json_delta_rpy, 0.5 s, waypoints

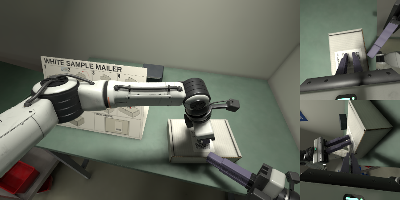R 312 -194 97, 62 75 -24, -34 -2 -94, 6. L 392 -193 88, 3 -38 -93, -100 -3 -2, 19. Base. Head 2 50. Camera 147 3 582, 64 2 -77, 3 -100 0

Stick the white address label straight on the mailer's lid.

{"right": {"position": {"x": 0.1, "y": -0.2, "z": 0.0}, "grip": 0.06}, "left": {"position": {"x": -20.8, "y": -0.9, "z": -4.4}, "rotation": {"roll": 0.2, "pitch": 0.9, "yaw": -0.2}, "grip": 0.14}, "base": {"forward": -0.1, "left": 0.0, "turn_left": 0.0}, "head": {"pan": -0.1, "tilt": 0.0}}
